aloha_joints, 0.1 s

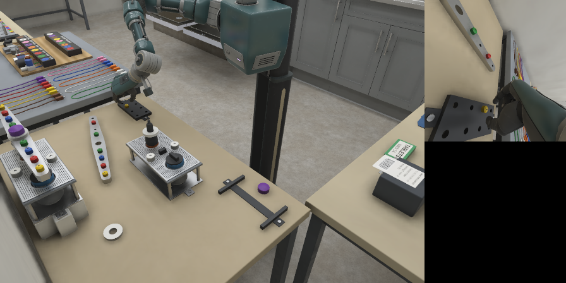R joints 102 37 -123 122 50 -95 92, 477 -181 847, -11 -49 -87, 98 -20 -1, 17, tips 15 24 125, 15 69 126, 6 44 74, -10 40 66, -22 39 59. Torso joints 624. Base. Camera 666 937 1458, -36 -71 -60, -89 46 -1
[1.780, 0.644, -2.146, 2.125, 0.879, -1.659, 1.599, 0.18, 0.015, 0.024, 0.125, 0.015, 0.069, 0.126, 0.006, 0.044, 0.074, -0.010, 0.040, 0.066, -0.022, 0.039, 0.059, 0.624, 0.000, 0.000, 0.000]

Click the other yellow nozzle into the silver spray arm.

[1.771, 0.721, -2.098, 2.139, 0.898, -1.616, 1.674, 0.18, 0.015, 0.024, 0.125, 0.015, 0.070, 0.126, 0.006, 0.043, 0.074, -0.010, 0.040, 0.066, -0.021, 0.039, 0.059, 0.624, 0.000, 0.000, 0.000]
